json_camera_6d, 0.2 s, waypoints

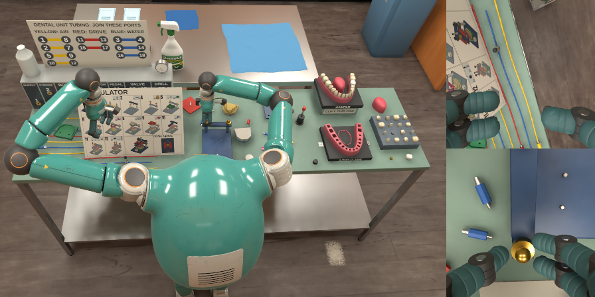R -75 -125 1689, -6 59 81, 10 81 -58, 20, tips 0 -19 145, 12 18 146, -12 19 146. L -424 -70 1357, -6 59 81, -25 77 -58, 32, tips 0 25 129, 12 -24 130, -12 -24 130. Base. Camera 1387, 6 -59 -81
{"right": {"position": [-0.075, -0.125, 1.689], "rotation": [0.993, -0.046, 0.106, 0.100, 0.807, -0.583], "gripper": 0.020, "thumb": [0.000, -0.019, 0.145], "index": [0.012, 0.018, 0.146], "middle": [-0.012, 0.019, 0.146]}, "left": {"position": [-0.424, -0.070, 1.357], "rotation": [0.966, 0.238, -0.103, -0.253, 0.774, -0.580], "gripper": 0.032, "thumb": [0.000, 0.025, 0.129], "index": [0.012, -0.024, 0.130], "middle": [-0.012, -0.024, 0.130]}, "base": [0.000, 0.000, 0.000]}

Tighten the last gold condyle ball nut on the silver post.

{"right": {"position": [-0.076, -0.125, 1.689], "rotation": [0.849, -0.395, 0.350, 0.525, 0.705, -0.477], "gripper": 0.021, "thumb": [0.000, -0.020, 0.145], "index": [0.012, 0.019, 0.146], "middle": [-0.012, 0.019, 0.146]}, "left": {"position": [-0.424, -0.070, 1.358], "rotation": [0.966, 0.238, -0.103, -0.253, 0.774, -0.581], "gripper": 0.032, "thumb": [0.000, 0.025, 0.129], "index": [0.012, -0.024, 0.130], "middle": [-0.012, -0.024, 0.130]}, "base": [0.000, 0.000, 0.000]}
